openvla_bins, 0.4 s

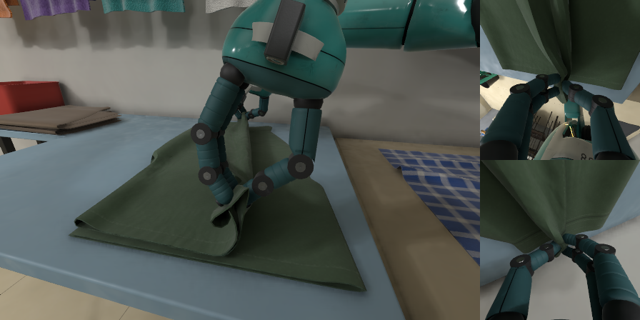R 15 -121 587, -18 50 85, -88 -46 9, 0, tips 0 -6 144, 12 11 144, -12 9 148. L -3 24 198, -31 92 25, 93 35 -13, 0, tips 0 10 144, 12 -7 146, -12 -6 146. Base. Head -8 23. Camera 944, 0 -92 -39

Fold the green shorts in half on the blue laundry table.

130 134 130 128 127 130 0 128 128 128 128 128 128 128 128 128 139 144 132 130 124 136 0 128 128 128 128 128 128 128 128 128 128 128 128 128 128
